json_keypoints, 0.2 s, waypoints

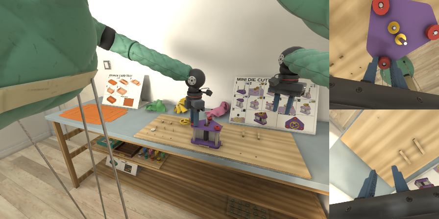R 687 -567 192, 0 0 -100, 51 86 0, 34. L 599 -217 123, -1 0 -100, -78 -62 0, 27. Base. Camera -77 -389 458, 84 41 -36, 42 -91 -5
{"right": {"points": [686.9, -567.2, 311.9, 673.3, -590.3, 191.9, 700.6, -544.1, 191.9]}, "left": {"points": [599.3, -217.0, 243.0, 580.4, -231.4, 123.1, 616.8, -202.3, 122.9]}, "base": [0.0, 0.0, 0.000]}

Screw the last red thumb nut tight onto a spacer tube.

{"right": {"points": [686.8, -567.0, 312.0, 673.2, -590.1, 192.0, 700.5, -543.9, 192.0]}, "left": {"points": [599.3, -216.6, 244.4, 577.2, -232.3, 124.5, 620.7, -201.7, 124.3]}, "base": [0.0, 0.1, 0.000]}
